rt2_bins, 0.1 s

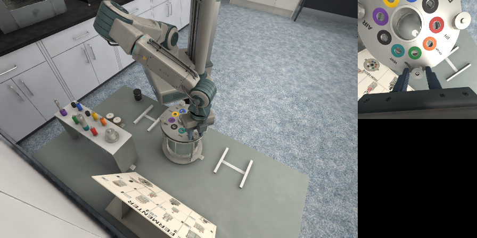R 109 498 239, 0 0 -100, -100 3 0, 37. Base. Camera 343 852 840, -26 -58 -77, -93 38 3

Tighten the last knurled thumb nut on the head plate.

0 128 127 128 128 128 131 169 128 128 128
